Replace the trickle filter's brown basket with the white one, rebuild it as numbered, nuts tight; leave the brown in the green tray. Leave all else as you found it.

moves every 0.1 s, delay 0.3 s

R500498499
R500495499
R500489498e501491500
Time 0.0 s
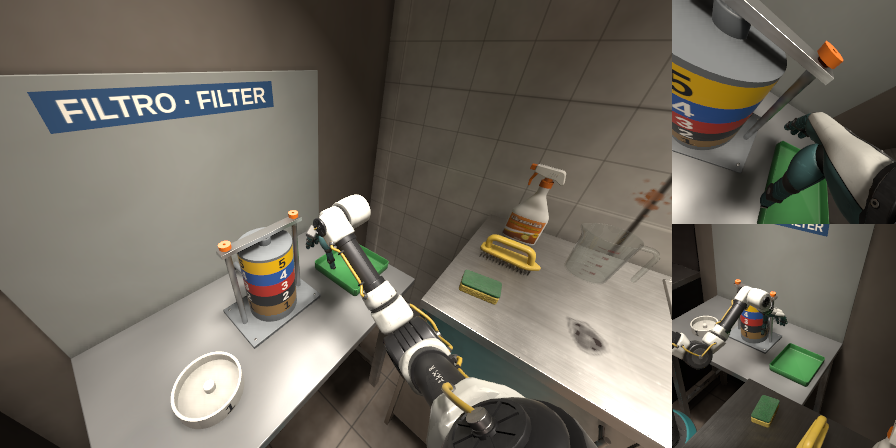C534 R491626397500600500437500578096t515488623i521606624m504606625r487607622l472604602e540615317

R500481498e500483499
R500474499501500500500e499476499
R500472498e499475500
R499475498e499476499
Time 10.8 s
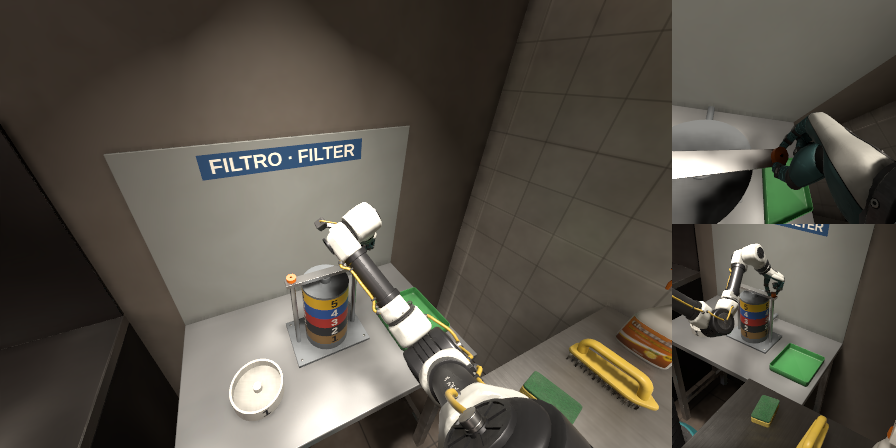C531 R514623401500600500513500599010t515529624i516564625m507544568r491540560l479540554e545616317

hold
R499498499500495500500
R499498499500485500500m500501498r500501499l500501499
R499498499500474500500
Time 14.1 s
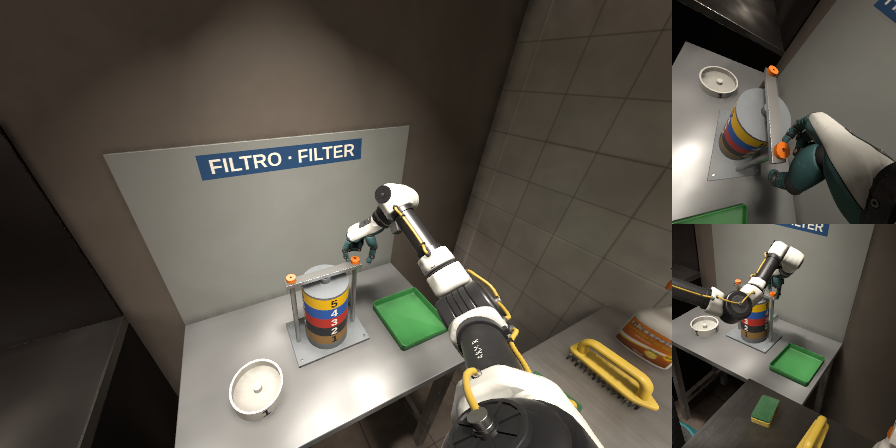C531 R517622401500600500401500511029t515517624i515579625m506543572r490541561l479540557e561595327

R520497486i500495500r500500502
R524497498i500493500r500500502
R519498513r500500502
R507499523i499496500
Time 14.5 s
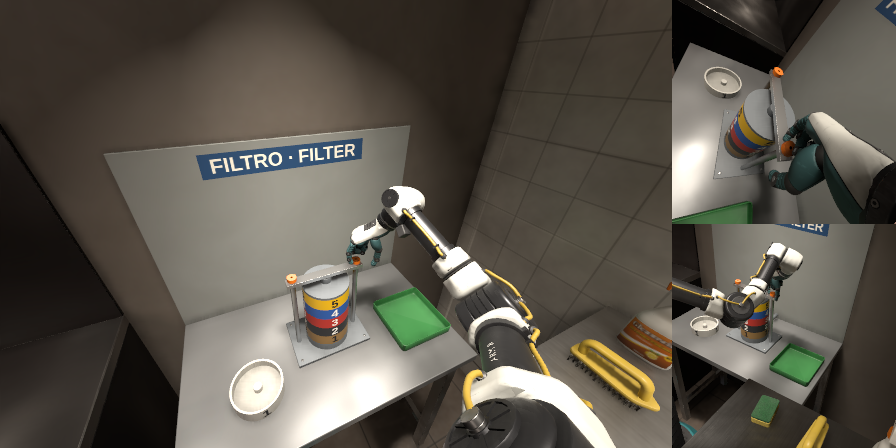C531 R521622396500600500401500511030t515517624i515581625m506543574r490541563l479539560e572591323

R489500520i499500500r500499501
R477499512i500501500
R476497497i500503500
R480498483i500507501
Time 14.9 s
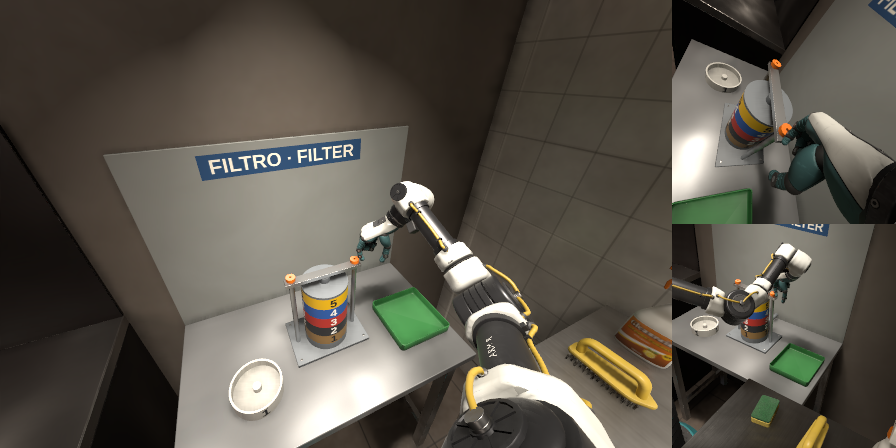C531 R524622403500600500401500511027t515516624i515574625m506543574r490541565l479539560e562592327

R493498474i501507501
R507498472
R519497483i502497500
R524498498i501494500
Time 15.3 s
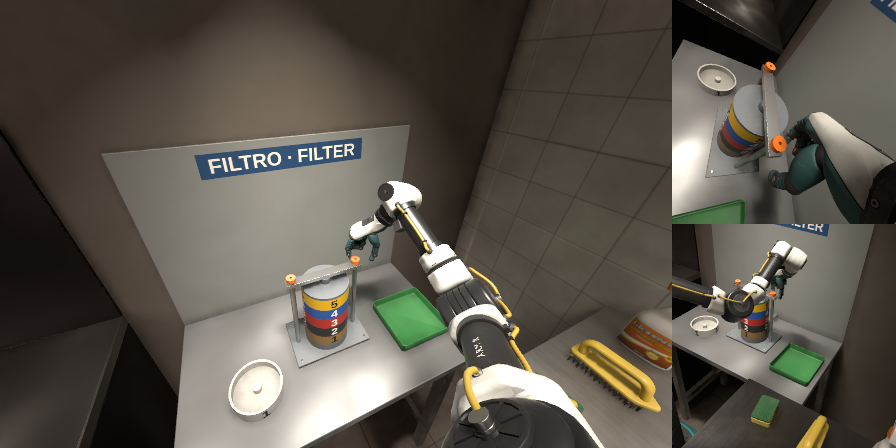C531 R518622399500600500401500512031t515517624i514582626m506543574r490540566l479539560e564594325

R518499514i500494499
R506499523i500496499
R490499521
R478499511i499500500
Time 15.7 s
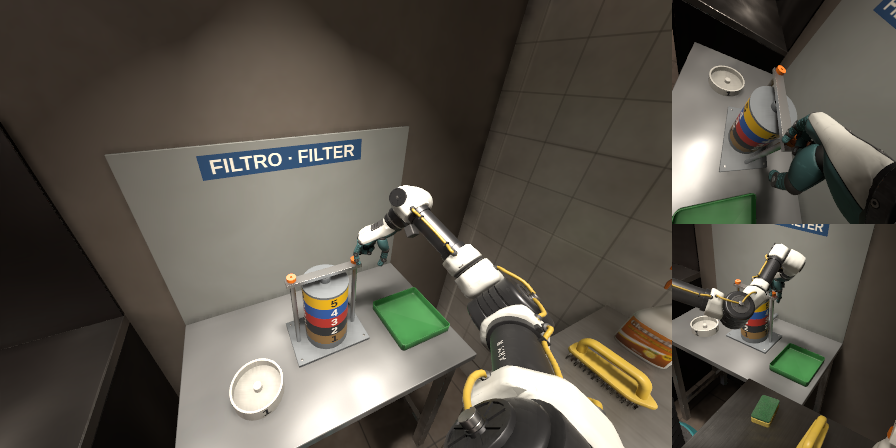C531 R525622399500600500401500511029t515516624i517578626m506543574r490540566l479539560e570590325

R476498496i499503501
R480498482i499507501
R493498474i500507501
R507498472i502500500
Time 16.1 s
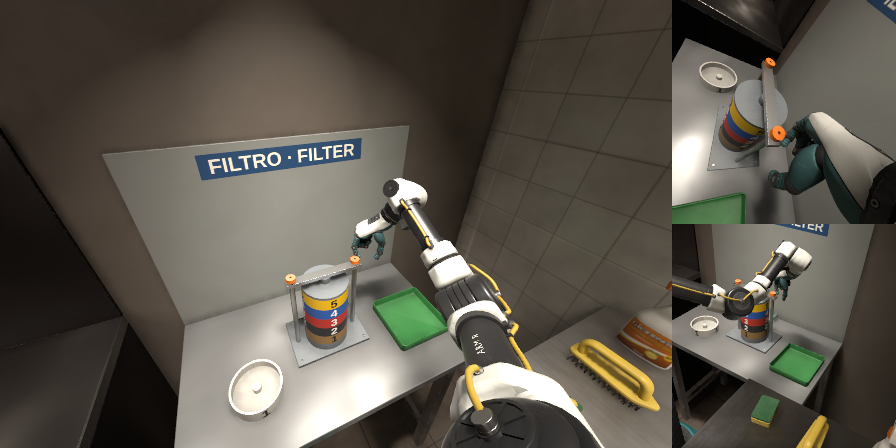C531 R520622404500600500401500512026t515517624i514573625m506543574r490540566l479539560e559593328

R519498483
R524499498i502493500
R518499514i501494500
R507499523i499494500
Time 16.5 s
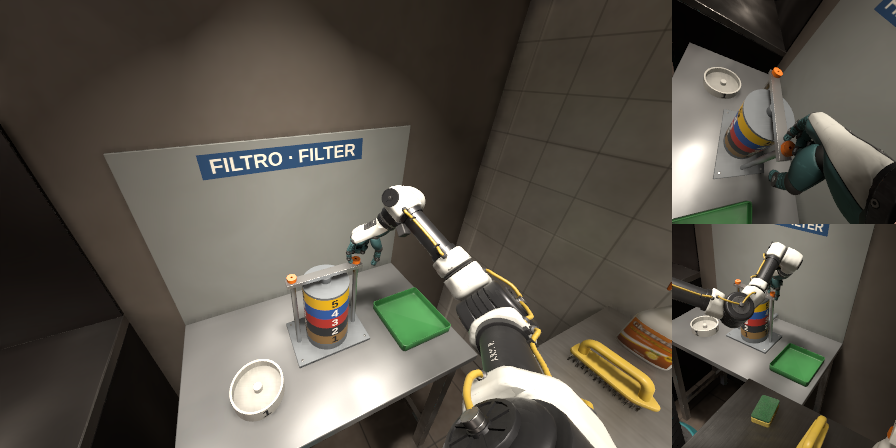C531 R522622396500600500401500511031t515517624i515582625m506543574r490540566l479539560e572591323

R490499520500500500500
R478499511i499500500
R476498496
R479498483i499507500
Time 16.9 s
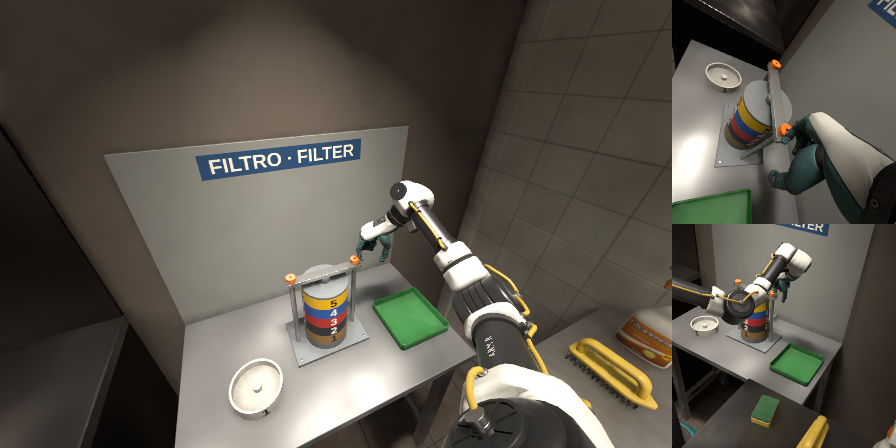C531 R525622403500600500401500511027t515516624i515575625m506543574r490540566l479539560e563592327

R493498474i501507500
R507498472i502501500
R520497482i502497500
R524498498i501495500
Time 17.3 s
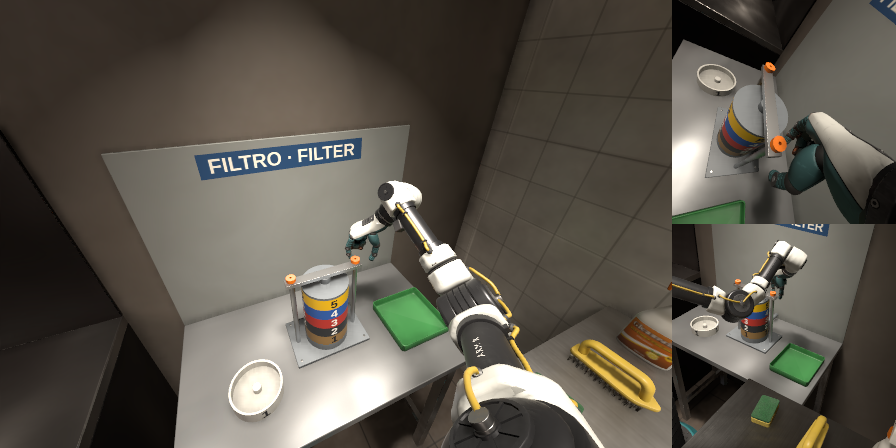C531 R518622399500600500401500511031t515517624i514582625m506543574r490540566l479539560e564594325

R518499514i500495500
R506499523i499495500
R489500519i499498500
R478499511i499500500
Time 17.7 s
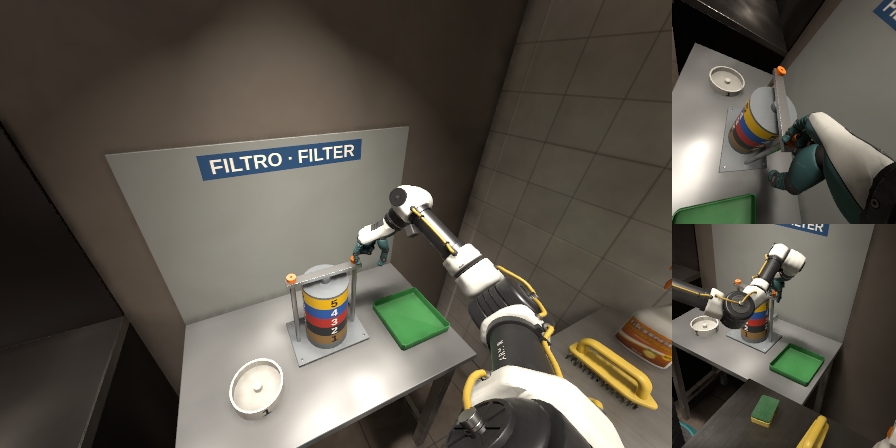C531 R526621399500600500401500511029t515516624i516578625m506543574r490540566l479539560e570590325

R476498496
R480498482i500507501
R493498474i501506501
R508498472i502500500
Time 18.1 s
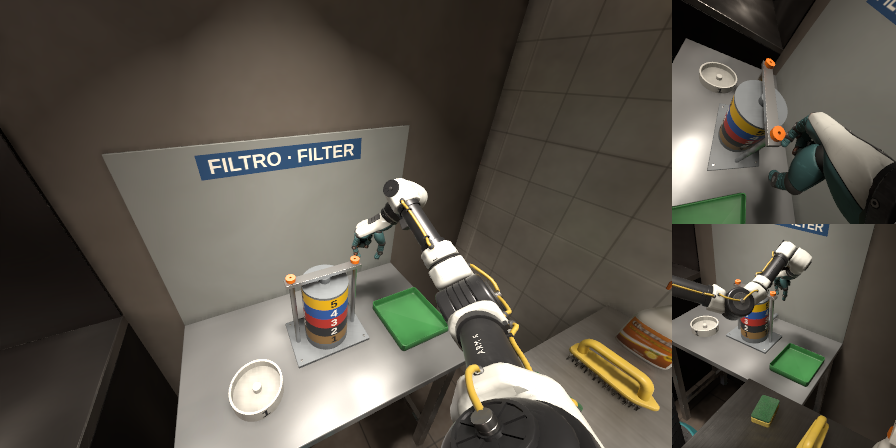C531 R520622404500600500401500511026t515517624i514573625m506543574r490540566l479539560e559593328

R520498483i502497500
R524498498i501495500
R517499514i500495500
R505499522
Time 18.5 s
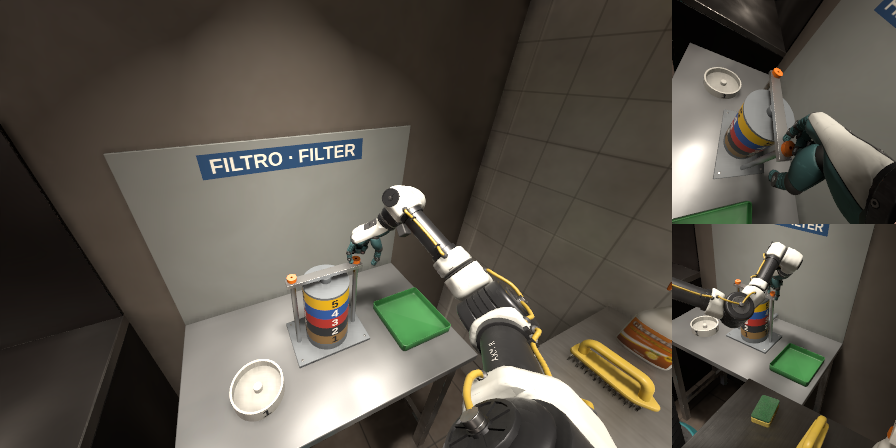C531 R522621396500600500401500511031t515517624i516581626m506543574r490540566l479539560e572591323

R489499520
R478499511
R476498496i499503500
R478498484i499507500
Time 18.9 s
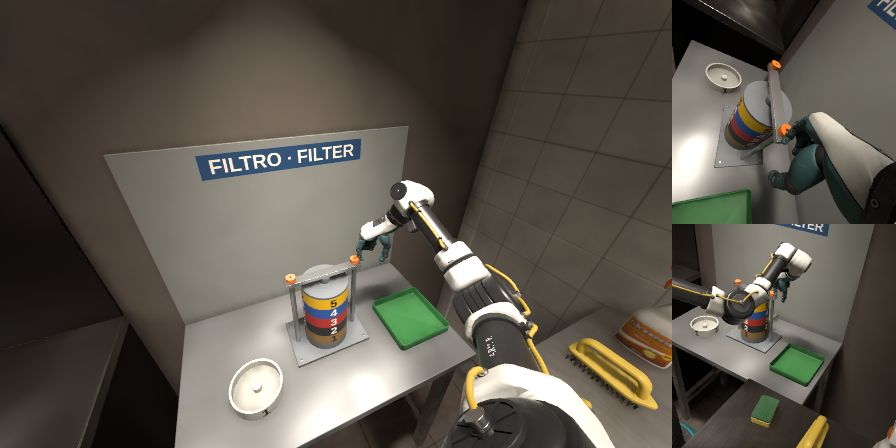C531 R525621403500600500401500511027t515516624i516575625m506543574r490540566l479539560e563592327

R486498483i500508500
hold
Ri501500500
R500499498i501498500
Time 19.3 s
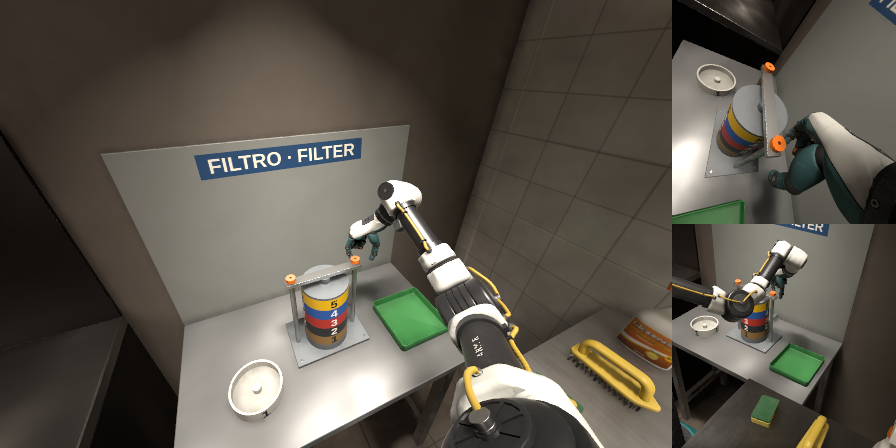C531 R517621401500600500401500511030t515517624i514579625m506543574r490540566l479539560e561594326

hold
Ri500497500
hold
Ri500497500
